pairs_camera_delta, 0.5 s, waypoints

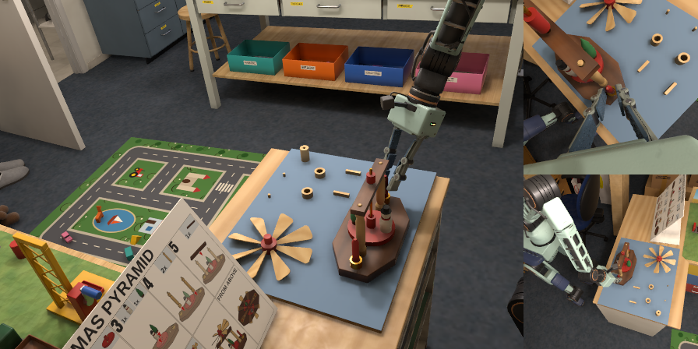R 288 9 1082, -28 89 36, -51 -46 73, 24. Camera 788, -14 -79 -60

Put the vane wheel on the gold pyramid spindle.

position x=-3 y=-17 z=-13 rotation rx=+0.1 ry=+0.0 rz=+0.0
